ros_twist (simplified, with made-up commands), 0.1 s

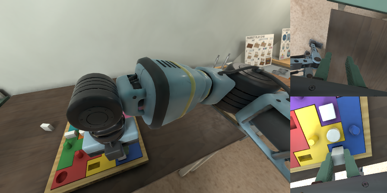R 357 64 62, 0 -1 -100, 26 -97 1, 23. L 171 503 113, 0 -1 -100, 96 26 0, 31. Base. Head -3 40. Camera 240 -4 376, 76 -4 -65, -5 -100 0

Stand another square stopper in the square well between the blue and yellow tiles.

right_twist: {linear: {x: 0.001, y: -0.001, z: -0.019}, angular: {x: 0.01, y: 0.09, z: 0.10}}
right_gripper: {position: 0.000}
left_twist: {linear: {x: 0.000, y: 0.000, z: 0.000}, angular: {x: 0.00, y: 0.00, z: 0.00}}
left_gripper: {position: 0.031}
cmd_vel: {linear: {x: 0.000, y: 0.000}, angular: {z: 0.00}}
head: {pan: 0.00, tilt: 0.00}
